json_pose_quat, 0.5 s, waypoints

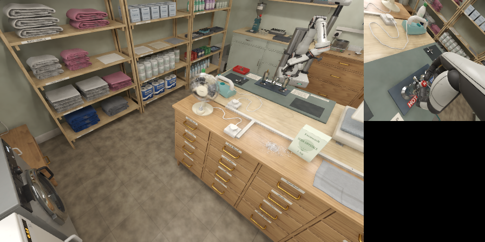R 571 -104 1017, 0 1 -100, 6 -100 -1, 13, tips 25 41 154, 25 88 157, 9 63 90, -14 60 81, -32 59 73. Base. Camera 2167 -426 1662, -69 -29 -66, -40 91 2
{"arm": {"position": [0.571, -0.104, 1.017], "rotation": [0.005, -0.999, -0.032, 0.002], "gripper": 0.013, "thumb": [0.025, 0.041, 0.154], "index": [0.025, 0.088, 0.157], "middle": [0.009, 0.063, 0.090], "ring": [-0.014, 0.060, 0.081], "little": [-0.032, 0.059, 0.073]}, "base": [0.000, 0.000, 0.000]}

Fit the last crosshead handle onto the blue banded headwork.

{"arm": {"position": [0.573, -0.157, 1.047], "rotation": [0.005, -0.999, -0.033, 0.001], "gripper": 0.020, "thumb": [0.025, 0.038, 0.155], "index": [0.023, 0.096, 0.156], "middle": [0.008, 0.062, 0.105], "ring": [-0.014, 0.057, 0.093], "little": [-0.030, 0.056, 0.083]}}
